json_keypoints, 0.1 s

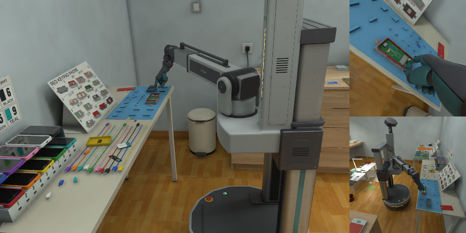R 434 -506 840, -28 3 -96, 95 -10 -28, 0, tips 33 78 94, 29 109 116, 5 29 74, -8 26 68, -19 28 64. Base. Camera 204 1214 1405, 10 -91 -40, -99 -8 -7
{"arm": {"points": [467.3, -509.3, 955.3, 424.2, -505.1, 842.9, 443.3, -507.1, 837.3], "thumb": [32.9, 78.1, 94.2], "index": [28.9, 108.9, 116.1], "middle": [5.4, 28.8, 73.8], "ring": [-7.8, 25.8, 68.3], "little": [-19.0, 28.5, 64.5]}, "base": [0.0, 0.0, 0.000]}

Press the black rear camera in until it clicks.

{"arm": {"points": [467.5, -509.6, 955.1, 424.3, -505.4, 842.8, 443.4, -507.4, 837.1], "thumb": [33.1, 78.3, 94.1], "index": [28.8, 109.4, 115.5], "middle": [5.4, 28.6, 74.6], "ring": [-8.0, 25.6, 68.4], "little": [-18.4, 28.4, 64.8]}}
